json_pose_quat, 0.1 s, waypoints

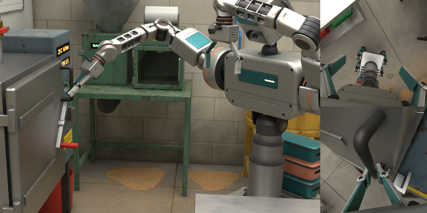R 697 -621 1058, 74 -7 -67, -10 -100 0, 16. L 417 42 1230, 0 0 -100, 0 -100 0, 144. Camera 1820 1311 1592, -63 -73 -26, -76 65 2
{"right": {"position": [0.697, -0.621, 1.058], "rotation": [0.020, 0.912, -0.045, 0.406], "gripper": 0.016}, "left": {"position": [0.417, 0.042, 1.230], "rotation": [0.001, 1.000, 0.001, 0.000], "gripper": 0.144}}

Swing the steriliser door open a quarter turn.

{"right": {"position": [0.680, -0.599, 1.059], "gripper": 0.000}, "left": {"position": [0.425, 0.035, 1.230], "rotation": [0.026, 0.999, 0.036, -0.011]}}
